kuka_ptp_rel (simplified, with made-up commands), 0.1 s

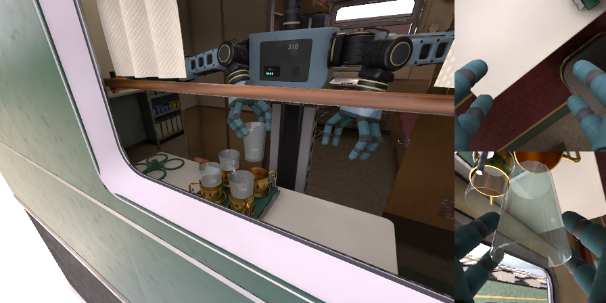R joints 78 28 -76 109 -110 71 113, 468 51 949, 29 44 -85, -84 54 -1, 50, tips 19 -32 131, 19 34 131, -19 35 131, -19 -34 131. L joints 94 86 -94 132 -92 74 -83, 399 272 915, 21 -17 -96, -63 -78 1, 74, tips 19 45 131, 19 -45 131, -19 -45 131, -19 45 131. Torso joints 644. Base. Camera 961 294 1154, -74 -50 -44, -54 84 -5

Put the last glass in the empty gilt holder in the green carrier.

R: PTP_REL {A1 -0.91, A2 -0.06, A3 -0.65, A4 -0.16, A5 -1.14, A6 -0.77, A7 0.07}
R: GRIP(35.2)
L: GRIP(73.4)
